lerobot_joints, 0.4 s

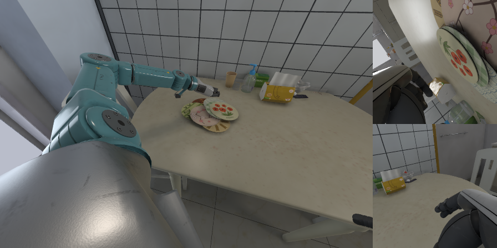R joints 69 37 -46 135 -136 80 -81, 500 -34 971, 8 73 -68, 99 -11 0, 96, tips 15 -12 123, 21 106 124, 4 106 125. L joints 50 92 -55 93 -15 6 16, 594 570 883, 81 49 -32, -46 87 18, 33, tips 16 -14 109, 16 -80 110, 6 -44 74. Torso joints 176. Camera 167 72 1232, 35 63 -69, 88 -48 0
{"right_j1.pos": 69.1, "right_j2.pos": 36.8, "right_j3.pos": -45.8, "right_j4.pos": 134.6, "right_j5.pos": -135.8, "right_j6.pos": 79.6, "right_j7.pos": -81.0, "right_grip.pos": 100, "right_thumb_x.pos": 15.0, "right_thumb_y.pos": -12.0, "right_thumb_z.pos": 123.1, "right_index_x.pos": 21.2, "right_index_y.pos": 105.6, "right_index_z.pos": 124.3, "right_middle_x.pos": 4.0, "right_middle_y.pos": 106.3, "right_middle_z.pos": 125.3, "left_j1.pos": 49.9, "left_j2.pos": 92.0, "left_j3.pos": -54.8, "left_j4.pos": 93.1, "left_j5.pos": -14.5, "left_j6.pos": 6.2, "left_j7.pos": 16.2, "left_grip.pos": 34, "left_thumb_x.pos": 15.6, "left_thumb_y.pos": -13.7, "left_thumb_z.pos": 109.4, "left_index_x.pos": 15.6, "left_index_y.pos": -79.9, "left_index_z.pos": 110.4, "left_middle_x.pos": 6.3, "left_middle_y.pos": -43.6, "left_middle_z.pos": 74.3, "t1.pos": 176.0}

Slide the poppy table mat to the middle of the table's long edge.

{"right_j1.pos": 69.1, "right_j2.pos": 36.8, "right_j3.pos": -45.8, "right_j4.pos": 134.6, "right_j5.pos": -135.8, "right_j6.pos": 79.5, "right_j7.pos": -81.0, "right_grip.pos": 100, "right_thumb_x.pos": 15.0, "right_thumb_y.pos": -12.0, "right_thumb_z.pos": 123.1, "right_index_x.pos": 21.2, "right_index_y.pos": 105.6, "right_index_z.pos": 124.3, "right_middle_x.pos": 4.0, "right_middle_y.pos": 106.3, "right_middle_z.pos": 125.3, "left_j1.pos": 52.0, "left_j2.pos": 90.8, "left_j3.pos": -57.3, "left_j4.pos": 93.7, "left_j5.pos": -9.0, "left_j6.pos": 1.7, "left_j7.pos": 14.7, "left_grip.pos": 35, "left_thumb_x.pos": 15.6, "left_thumb_y.pos": -13.5, "left_thumb_z.pos": 109.0, "left_index_x.pos": 15.5, "left_index_y.pos": -79.9, "left_index_z.pos": 110.4, "left_middle_x.pos": 6.1, "left_middle_y.pos": -43.9, "left_middle_z.pos": 74.4, "t1.pos": 176.0}
